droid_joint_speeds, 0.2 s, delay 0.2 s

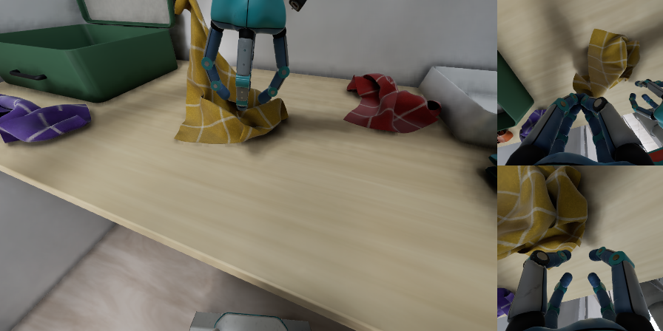R joints 107 23 -98 91 -74 61 83, 415 30 895, 2 9 -100, -100 -1 -2, 40, tips 0 -27 123, 27 0 123, 0 26 123, -27 0 123. L joints 108 39 -96 67 -65 83 -37, 561 146 1010, 0 0 -100, 13 -99 0, 0, tips 0 5 125, 4 0 124, 0 -5 121, -9 0 124. Torso joints 403. Base. Head 4 44. Camera 159 6 999, 72 5 -70, 7 -100 0

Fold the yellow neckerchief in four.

[0.00, -0.24, 0.01, -0.29, 0.11, -0.02, 0.54, 0.68, 0.000, 0.000, 0.000, 0.000, 0.000, 0.000, 0.000, 0.000, 0.000, 0.000, 0.000, 0.000, 0.00, 0.00, 0.00, 0.00, 0.00, 0.00, 0.00, 1.00, 0.000, 0.000, 0.000, 0.000, 0.000, 0.000, 0.000, 0.000, 0.000, 0.000, 0.000, 0.000, 0.000, 0.000, 0.000, 0.00, 0.00, 0.00]
